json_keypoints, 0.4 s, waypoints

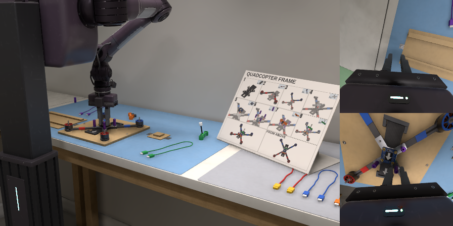R 289 -4 52, 0 0 -100, 21 -98 0, 19. L 336 457 132, 29 25 -92, 4 -97 -25, 22. Base. Camera -895 -925 494, 86 44 -26, 46 -89 -1
{"right": {"points": [288.5, -4.5, 171.7, 284.4, 15.0, 51.7, 292.8, -23.5, 51.7]}, "left": {"points": [301.2, 426.4, 242.6, 336.9, 436.1, 126.4, 335.1, 477.1, 137.1]}, "base": [0.0, 0.0, 0.000]}

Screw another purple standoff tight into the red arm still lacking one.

{"right": {"points": [289.5, -4.5, 171.7, 271.2, 3.3, 51.7, 307.3, -12.6, 51.6]}, "left": {"points": [301.4, 426.3, 242.7, 337.1, 436.0, 126.5, 335.3, 477.0, 137.1]}, "base": [0.1, 0.0, 0.000]}
